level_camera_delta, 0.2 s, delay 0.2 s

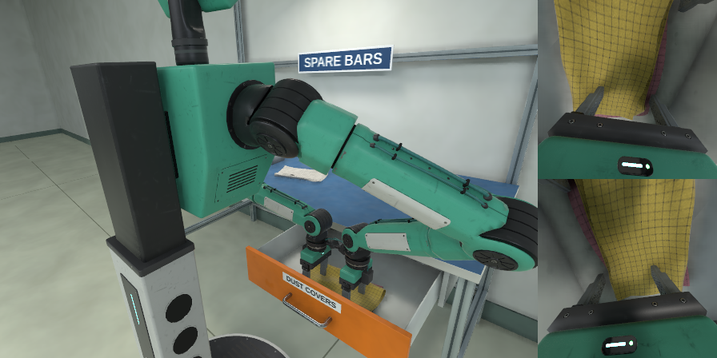R 224 665 699, -2 100 -3, 69 4 72, 84. L 120 665 793, -4 100 -3, -69 -5 -72, 84. Base. Camera 1332, -2 36 93, 100 5 0

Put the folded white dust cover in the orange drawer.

R505471504500500500500 L505472506500500500500 B500500500
